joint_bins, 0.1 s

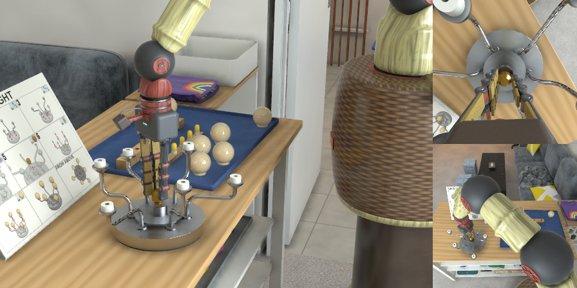R joints -26 38 32 75 0 35 168, 602 284 959, 0 0 -100, -62 78 0, 25. Torso joints 411. Base. Camera 436 1673 1602, 3 -93 -36, -100 -3 0

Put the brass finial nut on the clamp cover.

128 128 128 128 128 128 90 79 128 128 128 128
